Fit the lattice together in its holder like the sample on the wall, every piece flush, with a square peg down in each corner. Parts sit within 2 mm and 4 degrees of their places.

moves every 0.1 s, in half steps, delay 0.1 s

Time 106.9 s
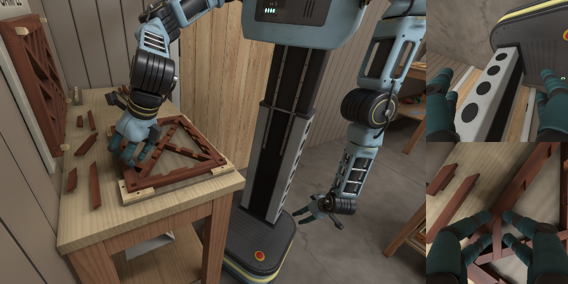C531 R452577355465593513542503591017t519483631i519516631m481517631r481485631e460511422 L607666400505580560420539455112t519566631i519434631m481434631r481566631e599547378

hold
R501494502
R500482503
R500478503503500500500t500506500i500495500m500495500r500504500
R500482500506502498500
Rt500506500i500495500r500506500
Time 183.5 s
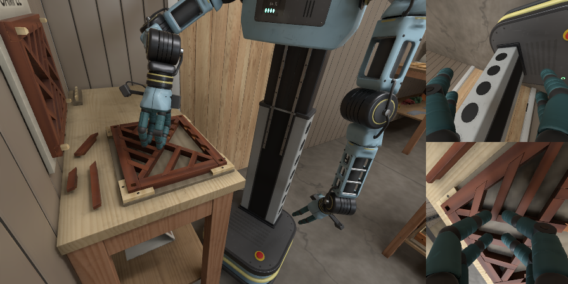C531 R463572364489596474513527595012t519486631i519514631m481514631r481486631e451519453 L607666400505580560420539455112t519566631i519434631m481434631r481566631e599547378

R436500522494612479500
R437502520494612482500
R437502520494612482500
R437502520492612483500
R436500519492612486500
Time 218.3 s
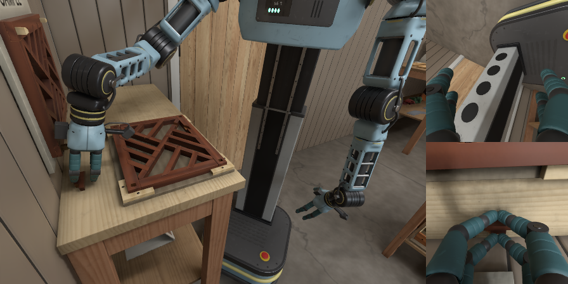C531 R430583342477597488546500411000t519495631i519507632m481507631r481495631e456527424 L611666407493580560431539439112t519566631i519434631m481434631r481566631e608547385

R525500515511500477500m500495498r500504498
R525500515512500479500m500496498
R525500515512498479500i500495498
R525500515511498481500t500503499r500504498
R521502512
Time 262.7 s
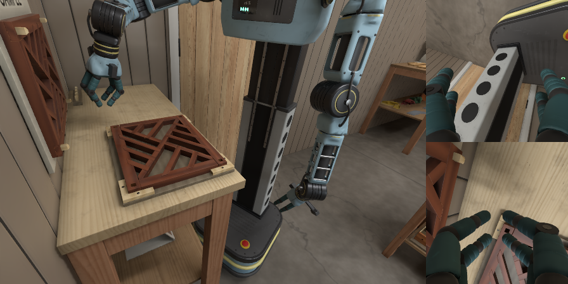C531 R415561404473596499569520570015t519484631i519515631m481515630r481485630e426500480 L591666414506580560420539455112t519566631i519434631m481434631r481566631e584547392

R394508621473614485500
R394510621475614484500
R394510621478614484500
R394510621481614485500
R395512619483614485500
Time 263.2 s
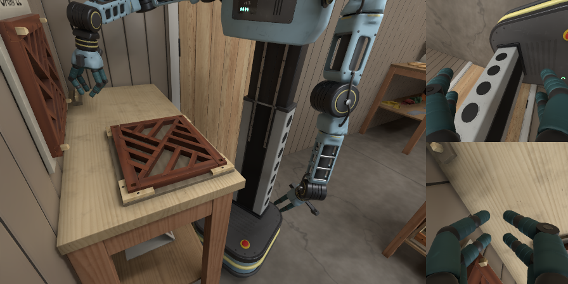C531 R393564429483599498598516493016t519483631i519516631m481516631r481484631e428492499 L591666414506580560420539455112t519566631i519434631m481434631r481566631e584547392

R397518618486614485500
R403526613489610486500
R420532593491592489500
R443534567495568491500
R469526539496538495500
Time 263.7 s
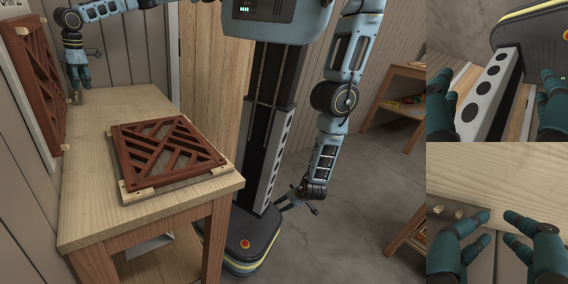C531 R371569454494600497561501420016t519483631i519516631m481516631r481484631e429491502 L591666414506580560420539455112t519566631i519434631m481434631r481566631e584547392

R488512517499518498500
hold
R503498500501500502500
hold
hold
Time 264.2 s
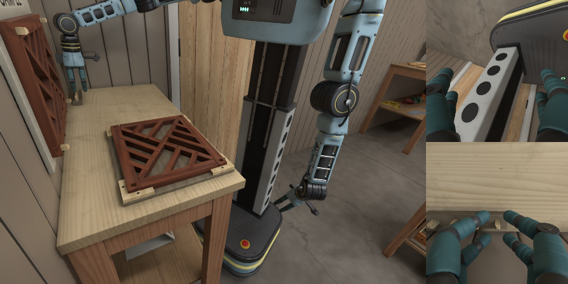C531 R368572457495600497550500414016t519483631i519516631m481516631r481484631e429492501 L591666413506580560420539455112t519566631i519434631m481434631r481566631e584547392

R504514499
R504530499
R504538499
R503536500
R503526500e497508487
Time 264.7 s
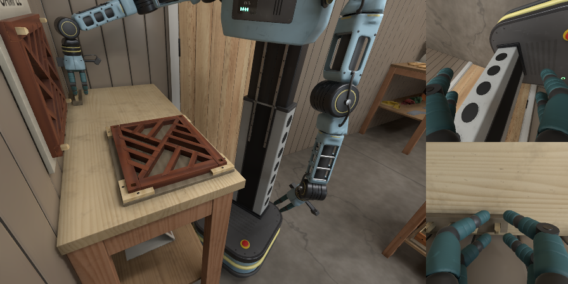C531 R368577457495600497551500414016t519483631i519516631m481516631r481484631e429495499 L591666413506580560420539455112t519566631i519434631m481434631r481566631e584547392

R503518500t500506499i500496500m500496500r500504500 Le500500500
hold
R503504500t500505500i500496500m500496500r500504500
R503502500t500504500i500496500m500496500r500504500
Rt500504500i500496500m500496500r500504500
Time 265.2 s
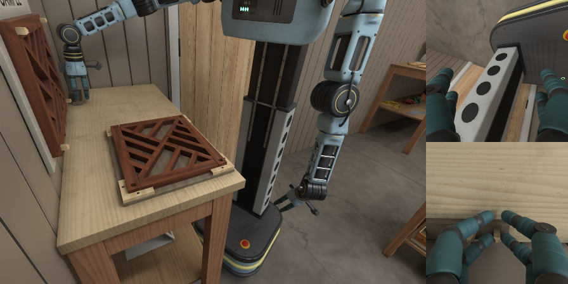C531 R368580457495600497551500414008t519489631i519513631m481513631r481487631e429495498 L591666413506580560420539455112t519566631i519434631m481434631r481566631e584547392

Rt500505500i500496500m500495500r500505500
R503496500t500504500i500496500m500501500r500499500
R503490500t500504500i500496500
R503484500i500496500
R503472500t500502499i500497499m500494498r500506498
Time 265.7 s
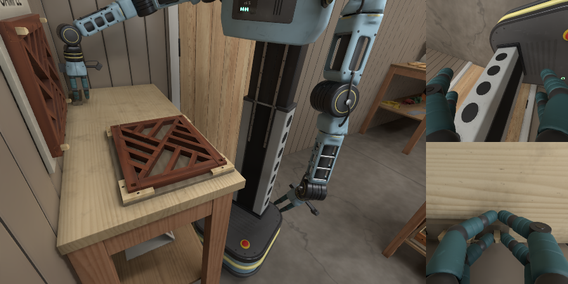C531 R368580457495600497551500414000t519494631i519508631m481513631r481487631e429495499 L591666413506580560420539455112t519566631i519434631m481434631r481566631e584547392

R503464500t500503499i500496498m500492498r500508498
R503460500t500503498
R503464500i500496498
R503474500
hold
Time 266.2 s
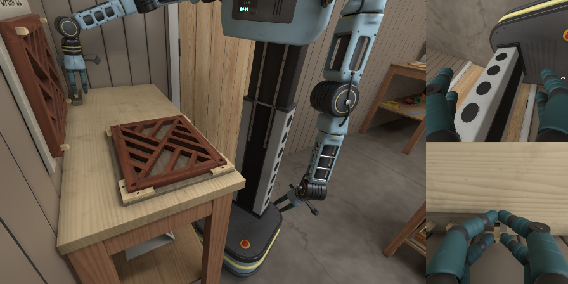C531 R368573457495600497551500414000t519495631i519508631m481511631r481489631e429492501 L591666414506580560420539455112t519566631i519434631m481434631r481566631e584547392

hold
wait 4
R504498499
hold
hold
hold
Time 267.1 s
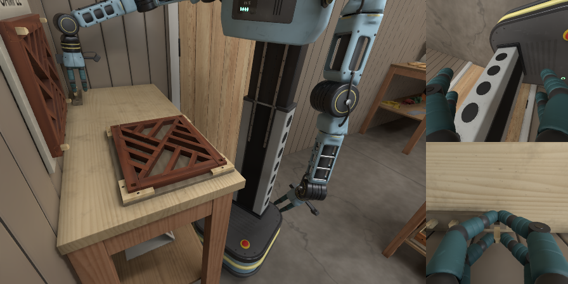C531 R368572457495600497551500414000t519495630i519507631m481511631r481489631e429492501 L591666414506580560420539455112t519566631i519434631m481434631r481566631e584547392

R520486490500506500500t500502499
R542476475500512500500
R576470451500524500500
R604474432500532500500t500502499i500497498
R627484416500540500500
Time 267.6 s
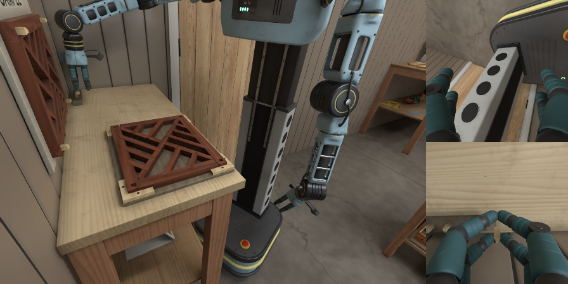C531 R375569452495600498544500410000t519494631i519507631m481511631r481489631e430489503 L591666414506580560420539455112t519566631i519434631m481434631r481566631e584547392

R638492408500542500500
R642498405499544498500
R643498404499544498500
R643498404499544498500
R643498404499544498500e487540444
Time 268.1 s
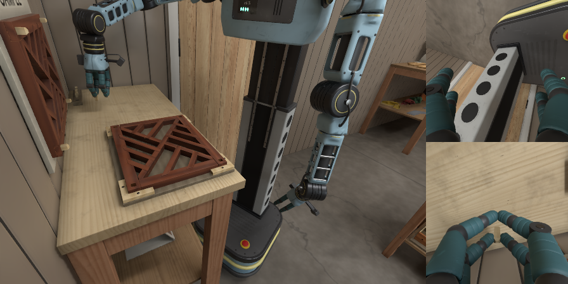C531 R403568433494600500515501401000t519495630i519508630m481511631r481489631e430490503 L591666413506580560420539455112t519566631i519434631m481434631r481566631e584547392

R640498404499544498500
R640500404499544498500
R640500404499544498500
R640500404499544498500
R639498405500544500500
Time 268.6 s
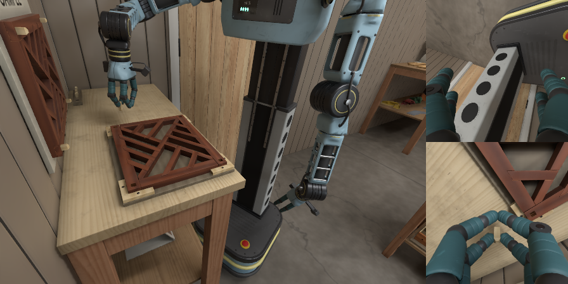C531 R434568411494600501480500402000t519495630i519508630m481511631r481489631e428503485 L591666413506580560420539455112t519566631i519434631m481434631r481566631e584547392

R637498406500544500500
R637498406500544500500e534556375
R636498405499544498500e546550373
R636498405497544500500e557544372
R637498406497544500500e570538375
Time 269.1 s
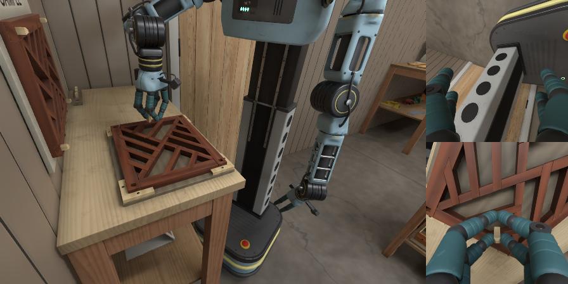C531 R459568393495600503454501411000t519495630i519508630m481511631r481489631e433513464 L591666413506580560420539455112t519566631i519434631m481434631r481566631e584547392

R636498407498544501500 Le499500498
R636498407498544501500
R634500409498544501500
R634502409497544500500
R631506411497542500500
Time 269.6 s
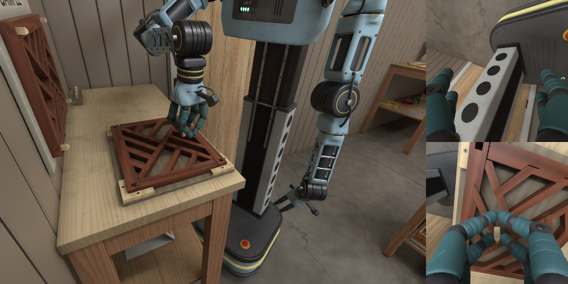C531 R487568373496600505428501430000t519495630i519508630m481511631r481489631e450520439 L592666413505580560420539455112t519566631i519434631m481434631r481566631e584547392

R623512417497540500500
R600520433497534500500
R572524452497526500500
R540520474
hold
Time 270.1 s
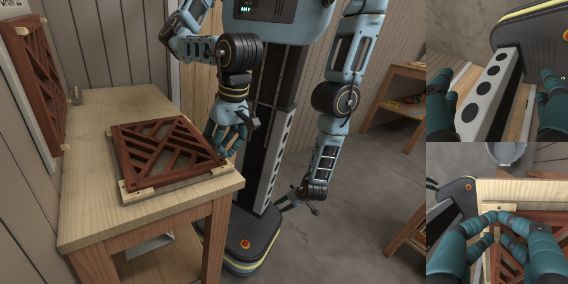C531 R510572357497600507413500451000t519495630i519508630m481511631r481489631e475518421 L592666413505580560420539455112t519566631i519434631m481434631r481566631e584547392

hold
hold
R500500503497500500500
R500500503
hold
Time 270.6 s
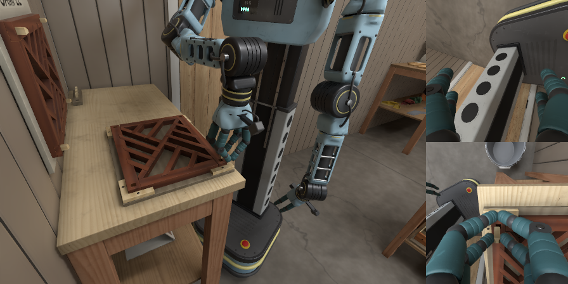C531 R510573357497600505413500452000t519495630i519508630m481511631r481489631e475519422 L592666413505580560420539455112t519566631i519434631m481434631r481566631e584547392

hold
R497502502502500499500
R494504502
R494506502
R497508502
R500510503
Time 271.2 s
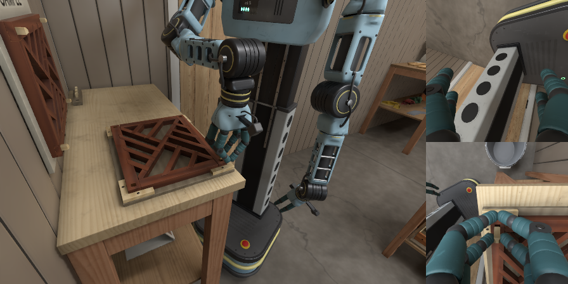C531 R509573357498600506413501452000t519495630i519508630m481511631r481489631e475519422 L592666413505580560420539455112t519566631i519434631m481434631r481566631e584547392

R500512503
R500512503
R500514503
R500514503
R500514503
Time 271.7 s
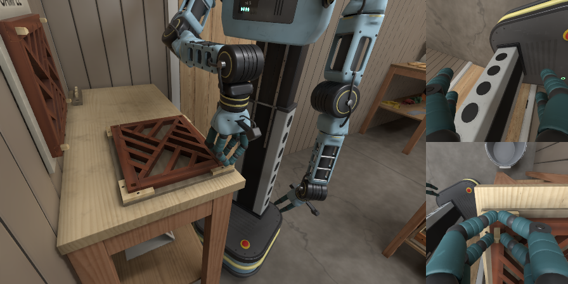C531 R509576357498600506412501452000t519495630i519508630m481511631r481489631e476519422 L592666413505580560420539455112t519566631i519434631m481434631r481566631e584547392

R500512503
R500510503
R500508503
R500506503
R500504503
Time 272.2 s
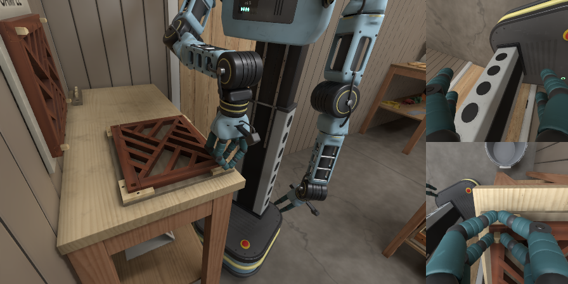C531 R509579357498600506413501452000t519495630i519508630m481511631r481489631e476520422 L592666413505580560420539455112t519566631i519434631m481434631r481566631e584547392

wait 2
R500504503500500500500t500500499i500498499m500495498r500505498
Rt500496500i500502500m500499499r500501499
Rt500491501i500507501m500503500r500497500
Rt500490501i500509501m500505500r500495500
Rm500506501r500495500
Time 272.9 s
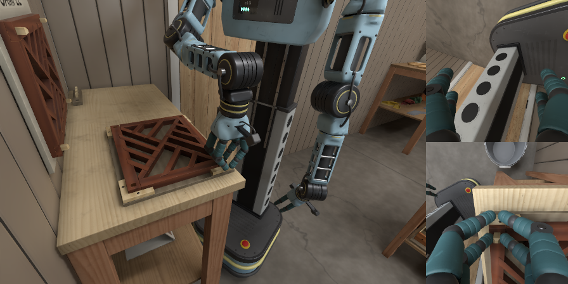C531 R509579357497600506413500451009t519487631i519512631m481511630r481486632e477520422 L592666413505580560420539455112t519566631i519434631m481434631r481566631e584547392

Rt500497500i500504500m500506500
Ri500501500m500507501r500499500
hold
R498490501
R498474501m500505502e491488495
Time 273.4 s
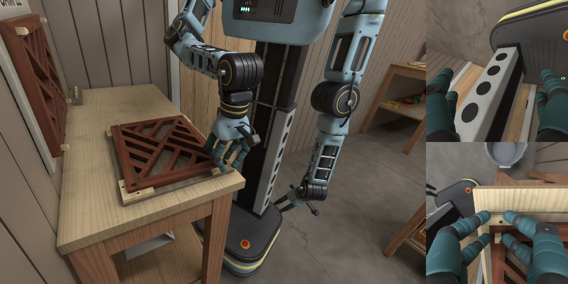C531 R510579357497600506413500451016t519484631i519516631m481515630r481484631e477520422 L592666413505580560420539455112t519566631i519434631m481434631r481566631e584547392

R498468501t500505500i500495500m500498501r500506500 Le500500500
R498472504498500501500
Rt500505500i500495500m500494500r500506500
R500496503t500505500i500495500m500495500r500506500
R498502501t500505500i500495500m500495500r500506500
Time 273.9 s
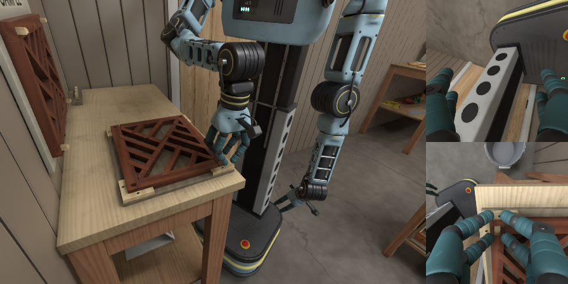C531 R509575357497600505413500452005t519490631i519511631m481513631r481490631e475519422 L592666413505580560420539455112t519566631i519434631m481434631r481566631e584547392

R500506503t500505500i500495500m500495500r500506500
R500506503t500505500i500495500m500495500
Rt500503500i500496500m500495500
R500504503t500503499i500496498m500496498r500505498
Rt500504498i500493497m500494497r500507497
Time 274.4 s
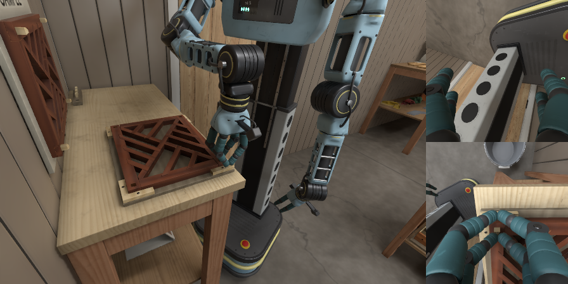C531 R509576357497600505413500452000t519494632i519507632m481508632r481494632e475519422 L592666413505580560420539455112t519566631i519434631m481434631r481566631e584547392

R500504503r500506497
Rt500505498i500493497m500494498r500506497
Rr500507497
Rt500504498r500506498
Rm500496498r500505498
Ri500494497m500496498
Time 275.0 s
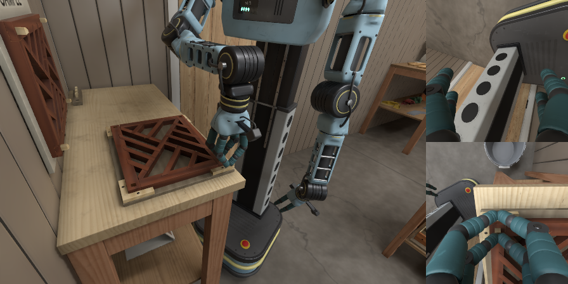C531 R509576357497600505413500452000t519495631i519507631m481507631r481496631e475519422 L592666413505580560420539455112t519566631i519434631m481434631r481566631e584547392

Rm500497498r500503498
R500500503t500503499m500497498
R500492503m500497498
R500482503i500495498m500498499
R498472501t500499499i500499498m500502499r500497499
R497466502t500495499i500503499m500505500r500492500
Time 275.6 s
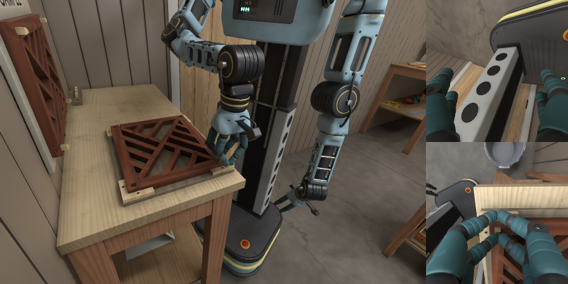C531 R509575357497600505413500451000t519494631i519507631m481508630r481496631e475519422 L592666413505580560420539455112t519566631i519434631m481434631r481566631e584547392

R484464512499496498500t500488500i500511500m500512501r500485501
R466464529499490498500
R434470552500480500500m500507501
R405476574500470500500r500497500
R383486588502464499500i500501500e386508581
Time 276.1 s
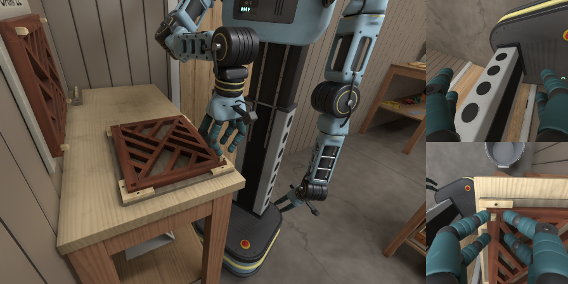C531 R505568360497600504415500447017t519483631i519516631m481519631r481482631e468519424 L592666413505580560420539455112t519566631i519434631m481434631r481566631e584547392

R372494597502460499500m500499500e384500595 Le500500500
R370500601502460499500t500501500r500501500
R369502602502460499500i500499500
R369502602503460500500m500499500
R369502599503460500500r500501500
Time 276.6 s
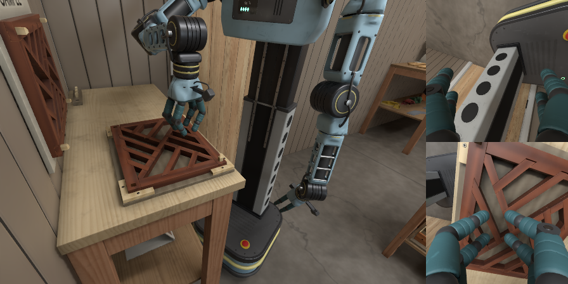C531 R477567381497600502434500425018t519483631i519517631m481518631r481482631e442519450 L592666413505580560420539455112t519566631i519434631m481434631r481566631e584547392

R370502601503460500500m500499500r500501500
R370502601503458500500
R369500602503458500500
R368500600503460500500e462436623
R369500599500460500500e472430618
